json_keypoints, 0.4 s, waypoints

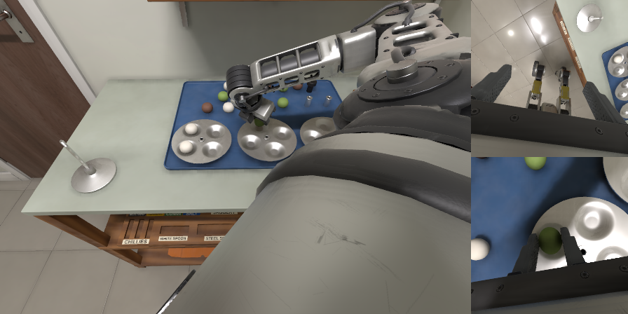R 333 -487 52, 1 -53 -85, -100 -2 0, 34. L 461 108 434, 0 0 -100, 0 -100 0, 110. Base. Head -51 52. Camera 87 -58 480, 39 -48 -79, -78 -63 0
{"right": {"points": [331.9, -423.6, 153.6, 360.3, -486.9, 52.0, 306.5, -488.0, 52.0]}, "left": {"points": [461.0, 107.6, 553.6, 461.1, 42.6, 433.6, 461.1, 172.6, 433.6]}, "base": [0.0, 0.0, 0.000], "head": [-0.890, 0.908]}

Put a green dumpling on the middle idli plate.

{"right": {"points": [332.3, -423.4, 138.7, 369.7, -486.4, 37.1, 297.9, -487.9, 37.0]}, "left": {"points": [461.0, 107.7, 553.7, 461.0, 42.7, 433.7, 461.0, 172.7, 433.6]}, "head": [-0.893, 0.906]}
